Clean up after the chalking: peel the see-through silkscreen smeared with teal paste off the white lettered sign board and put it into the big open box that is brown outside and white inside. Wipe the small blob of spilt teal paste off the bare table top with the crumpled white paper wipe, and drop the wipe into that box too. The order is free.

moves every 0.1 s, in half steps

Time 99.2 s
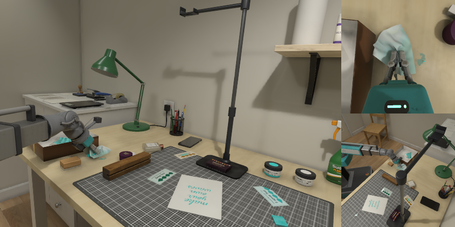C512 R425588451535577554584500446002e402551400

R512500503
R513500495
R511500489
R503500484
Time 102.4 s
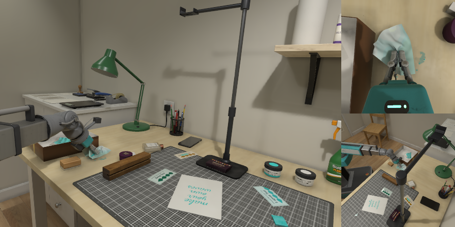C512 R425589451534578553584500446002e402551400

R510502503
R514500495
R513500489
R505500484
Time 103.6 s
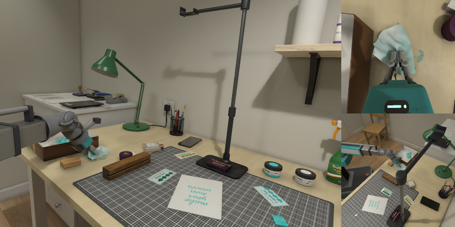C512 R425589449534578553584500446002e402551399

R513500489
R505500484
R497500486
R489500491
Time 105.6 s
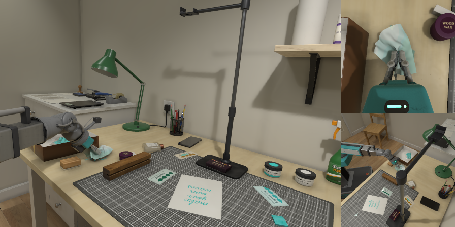C512 R429586445539573557583500444002e403551394

R557494487504510496500
R541506490496508504500
R516514496489504507500
R504512502489500507500
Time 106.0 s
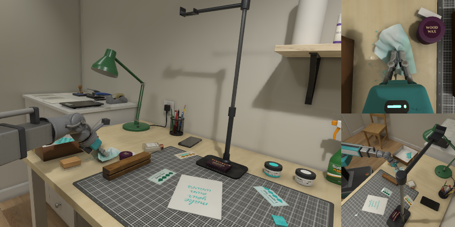C512 R436588444539576552580500440002e409551394

R502506504
R506502499498500502500
R509502491
R503502486
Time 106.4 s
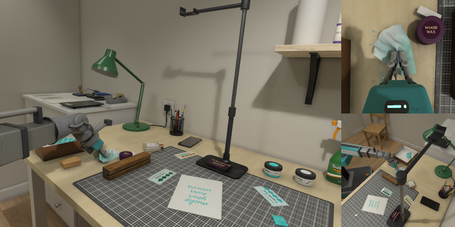C512 R438588443538577551580500440002e411551395

R495500487
R486500495
R484500502
R485500509
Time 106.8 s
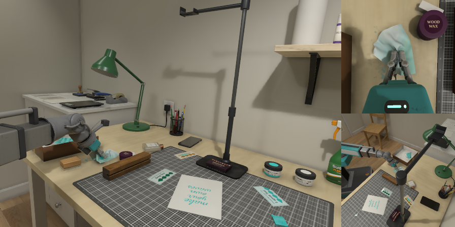C512 R435589442538577551580500440002e409551393

R493500511
R503500508
R512500503
R513500493
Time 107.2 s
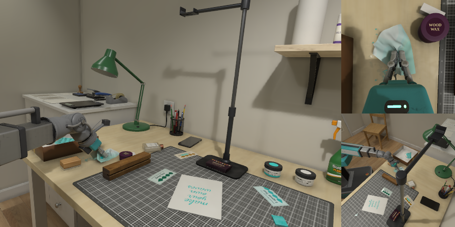C512 R436589444538577551580500440002e409551395

R511500487
R505500484
R497500488
R486500495498500500500
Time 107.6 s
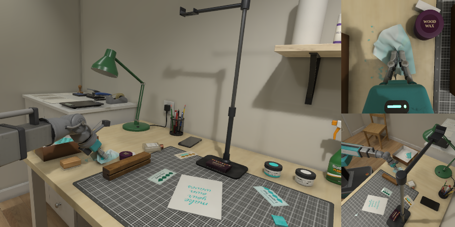C512 R436589441538577551580500440002e410551392

R482500502
R485500509
R491500511
R501500510
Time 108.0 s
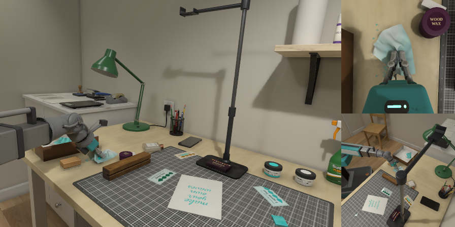C512 R433589442538577551580499440002e407551393

R510500503
R514500495
R513500487
R505500484
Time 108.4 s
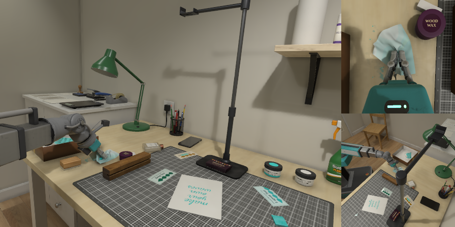C512 R436589441538577551580500440002e409551393

R497500488
R486500495
R482500502
R485500509
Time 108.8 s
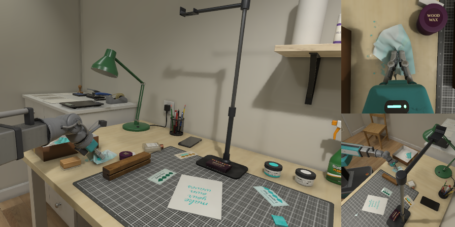C512 R433589440538577551580500440002e407551391

R491500511
R501500508
R510500503
R514500495
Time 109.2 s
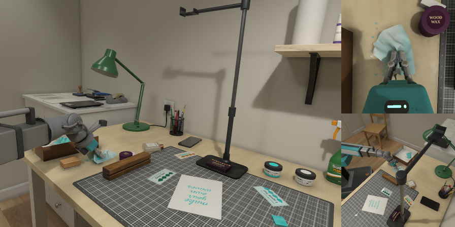C512 R434589441538577551580500440002e407551393

R513500489
R503500486
R495500489
R488500495
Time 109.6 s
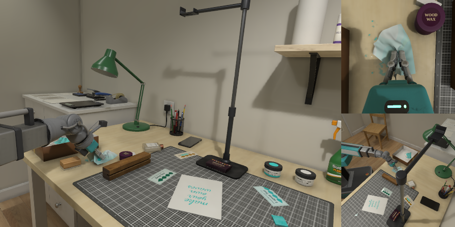C512 R434589439538577551580500440002e408551390

R488500501
R492500503
hold
hold
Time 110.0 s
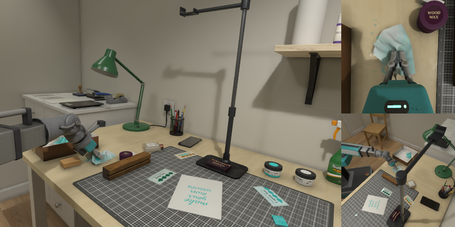C512 R433589439538577551580499440002e407551390

hold
hold
hold
hold
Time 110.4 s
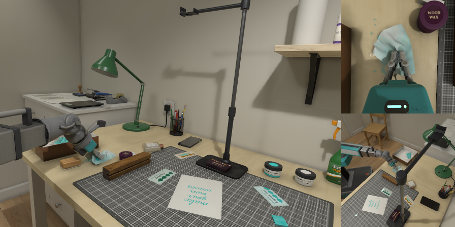C512 R433589439538577551580499440002e407551390

hold
hold
hold
hold
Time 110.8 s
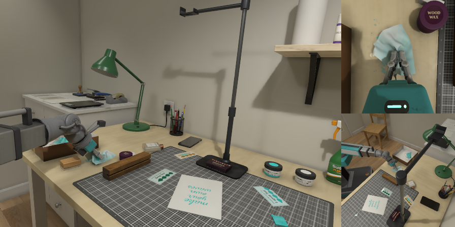C512 R433589439538577551580499440002e407551390

hold
hold
hold
hold
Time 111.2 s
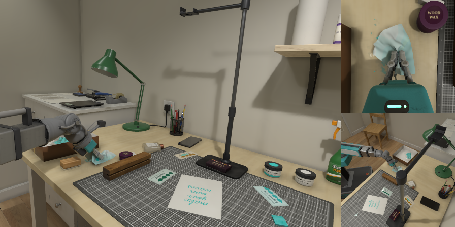C512 R433589439538577551580499440002e407551390

hold
R498492502506500497500
R500482502513500491500
R502468502522500484500
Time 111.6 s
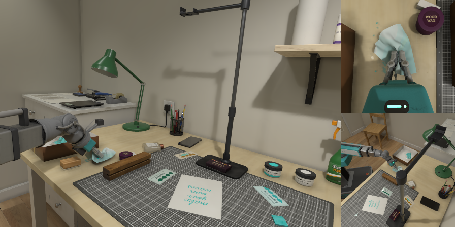C512 R433586439542572556580500440002e405551389

R504458504526500480500
R504450504528500479500
R503446506530500477500
R503444508530500477500
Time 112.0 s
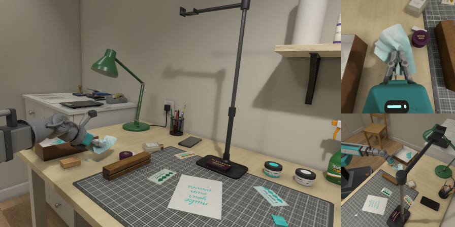C512 R433575440552551569580500440002e402550383

R497446514530500479500
R471452529526500480500
R443462547520500484500
R429476556513500491500
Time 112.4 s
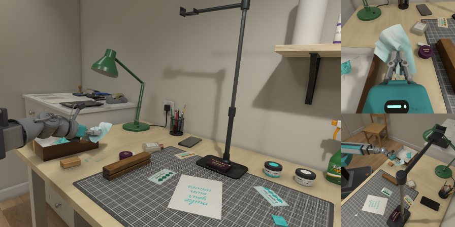C512 R425567448557532576580499440002e394551385

R422488557
R420494557502500498500
R425496553
R444498539
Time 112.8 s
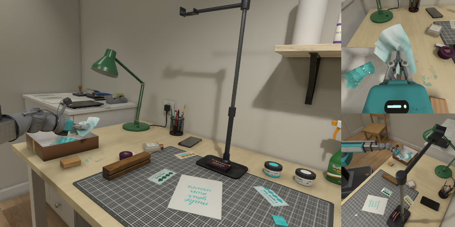C512 R408565460557530576580500440002e380551396

R466498525
R485498511
hold
hold
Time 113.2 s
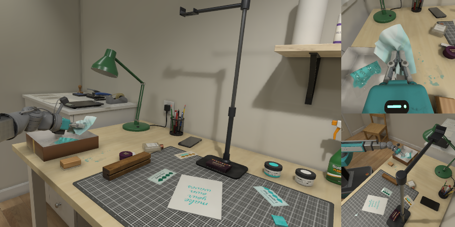C512 R405565462557530576580500440002e376551399

hold
R500500500500500500500
hold
hold
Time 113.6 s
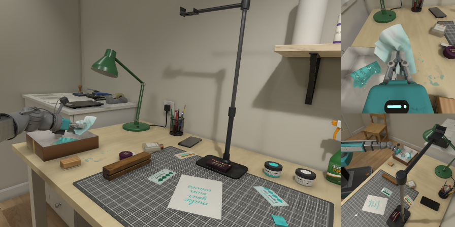C512 R405565462557530576580500440002e376551399

hold
hold
hold
hold
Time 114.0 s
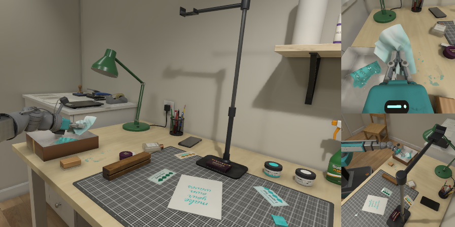C512 R405565462557530576580500440002e376551399

hold
hold
hold
hold
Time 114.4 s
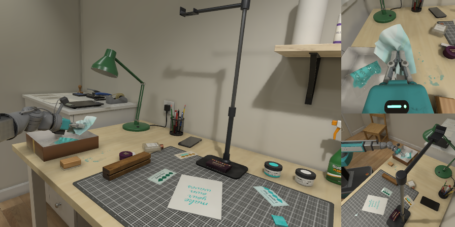C512 R405565462557530576580500440002e376551399

hold
hold
hold
hold
